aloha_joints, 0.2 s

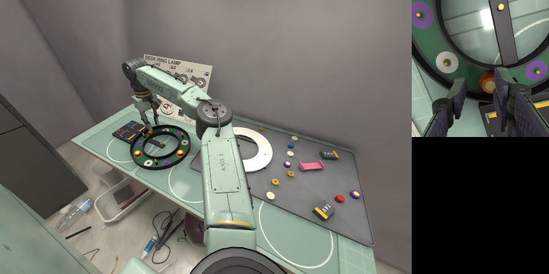R joints -25 99 -87 57 96 -98 8, 616 530 70, 1 0 -100, -96 27 -1, 31. Torso joints 585. Base. Head 28 43. Camera 229 40 520, 64 35 -68, 47 -88 0
[-0.434, 1.731, -1.511, 0.993, 1.668, -1.707, 0.137, 0.26, 0.585, 0.000, 0.000, 0.000, 0.495, 0.750]

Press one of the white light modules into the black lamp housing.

[-0.290, 1.744, -1.478, 1.126, 1.688, -1.730, 0.216, 0.32, 0.586, 0.000, 0.000, 0.000, 0.495, 0.750]
